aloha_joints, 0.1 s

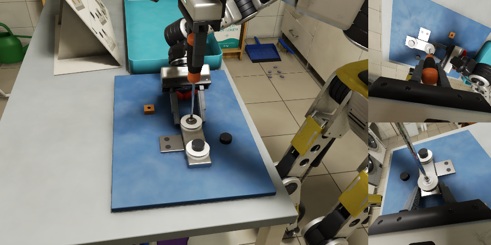R joints 35 34 -43 91 -95 62 -51, 481 -66 32, 14 76 -63, 98 -19 -1, 48. L joints 97 1 -85 66 -86 97 -120, 484 -46 207, 1 -1 -100, -10 -100 1, 29. Torso joints 437. Camera 703 488 530, -27 -71 -65, -94 33 2
[1.687, 0.016, -1.482, 1.151, -1.506, 1.690, -2.094, 0.26, 0.613, 0.598, -0.745, 1.589, -1.652, 1.076, -0.894, 0.43, 0.437]

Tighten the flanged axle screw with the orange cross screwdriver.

[1.680, 0.009, -1.473, 1.131, -1.504, 1.702, -2.551, 0.17, 0.613, 0.597, -0.745, 1.589, -1.652, 1.076, -0.894, 0.34, 0.437]
